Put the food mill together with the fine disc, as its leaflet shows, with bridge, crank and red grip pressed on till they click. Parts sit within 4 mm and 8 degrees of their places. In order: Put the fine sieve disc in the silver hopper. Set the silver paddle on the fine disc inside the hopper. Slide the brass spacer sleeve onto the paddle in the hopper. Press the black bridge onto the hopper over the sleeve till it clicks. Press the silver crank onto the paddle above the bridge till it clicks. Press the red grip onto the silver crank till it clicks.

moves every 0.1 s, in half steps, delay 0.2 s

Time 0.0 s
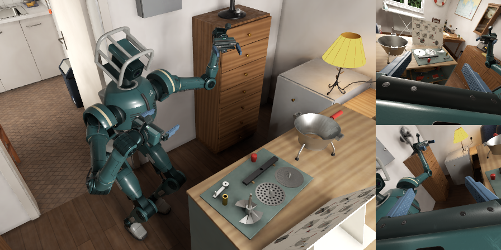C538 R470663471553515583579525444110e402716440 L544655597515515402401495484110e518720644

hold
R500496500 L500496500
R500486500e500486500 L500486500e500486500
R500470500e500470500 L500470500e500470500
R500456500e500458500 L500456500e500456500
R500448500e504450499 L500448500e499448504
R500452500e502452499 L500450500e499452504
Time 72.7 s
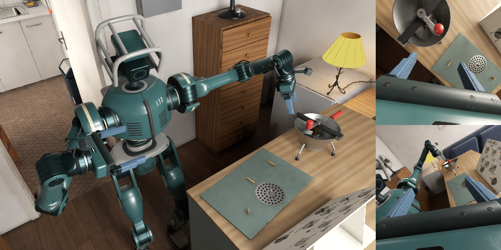C538 R456631401579515559554525420110e382685396 L602676505531594488462501407090e557666568

done
